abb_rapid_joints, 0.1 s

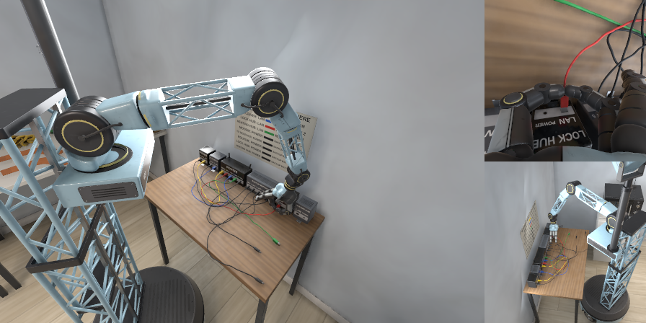R joints 2 76 13 80 -6 37 -121, 728 119 35, -21 14 -97, -59 77 24, 0, tips 0 -13 157, 30 107 170, 0 8 160, -30 107 170. Torso joints 769. Base. Camera 322 -640 881, 22 81 -55, 97 -23 5
MoveAbsJ [2.1,75.5,12.6,79.8,-5.8,37.3,-120.6], vmax, fine, tool0;
g_MoveTo 0.0;
Set_thumb [0.0,-13.2,157.4];
Set_index [30.3,106.7,170.2];
Set_middle [0.0,8.0,159.9];
Set_ring [-30.3,107.3,170.0];
Set_torso [769.1];
Set_base [0.0,0.0,0.0];

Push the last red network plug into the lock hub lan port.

MoveAbsJ [0.4,74.7,11.3,80.9,-6.2,35.3,-118.9], vmax, fine, tool0;
Set_thumb [0.0,-11.1,156.4];
Set_index [30.3,106.9,170.0];
Set_middle [0.0,4.0,157.8];
Set_ring [-30.3,107.2,170.1];
Set_base [-0.1,0.0,0.0];
